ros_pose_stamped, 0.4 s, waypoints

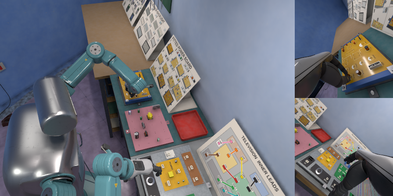R 403 -252 1120, 0 0 -100, 100 0 0, 96, tips 15 -12 123, 21 106 124, 4 106 125. L 492 325 911, -1 5 -100, 30 -95 -5, 0, tips 15 -35 124, 16 -56 125, 7 -44 63. Base. Camera 318 -536 1916, 20 61 -76, 96 -28 3
right_pose: {position: {x: 0.4032, y: -0.2521, z: 1.1200}, orientation: {x: 0.707, y: 0.707, z: 0.000, w: 0.000}}
right_gripper: {position: 0.0960}
right_thumb: {thumb_x: 0.0150, thumb_y: -0.0120, thumb_z: 0.1231}
right_index: {index_x: 0.0212, index_y: 0.1056, index_z: 0.1243}
right_middle: {middle_x: 0.0040, middle_y: 0.1063, middle_z: 0.1253}
left_pose: {position: {x: 0.4924, y: 0.3255, z: 0.9108}, orientation: {x: -0.988, y: -0.150, z: 0.004, w: 0.025}}
left_gripper: {position: 0.0004}
left_thumb: {thumb_x: 0.0151, thumb_y: -0.0350, thumb_z: 0.1238}
left_index: {index_x: 0.0161, index_y: -0.0565, index_z: 0.1249}
left_middle: {middle_x: 0.0068, middle_y: -0.0444, middle_z: 0.0633}
base: {forward: 0.0000, left: 0.0000, turn_left: 0.000}

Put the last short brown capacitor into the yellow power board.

right_pose: {position: {x: 0.4036, y: -0.2522, z: 1.1196}, orientation: {x: 0.707, y: 0.707, z: 0.000, w: 0.000}}
left_pose: {position: {x: 0.4926, y: 0.3262, z: 0.8993}, orientation: {x: -0.988, y: -0.154, z: 0.004, w: 0.027}}
left_gripper: {position: 0.0000}
left_thumb: {thumb_x: 0.0181, thumb_y: -0.0480, thumb_z: 0.1198}
left_index: {index_x: 0.0179, index_y: -0.0455, index_z: 0.1207}
left_middle: {middle_x: 0.0068, middle_y: -0.0453, middle_z: 0.0623}
base: {forward: -0.0001, left: 0.0001, turn_left: 0.000}
